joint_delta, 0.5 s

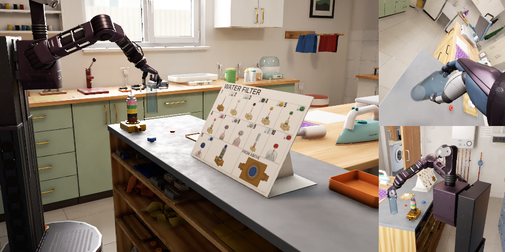R joints 116 17 -122 98 73 -52 81, 554 13 193, -1 0 -100, 99 17 -1, 51, tips 12 8 104, 20 72 105, 5 71 105, -8 35 48, -18 34 43. Torso joints 724. Base. Camera 447 -1765 419, 16 96 -24, 99 -17 -1

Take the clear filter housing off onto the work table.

R454489476504421514567485t502523497i499488499m500490499r500500501l500500500 B500500500
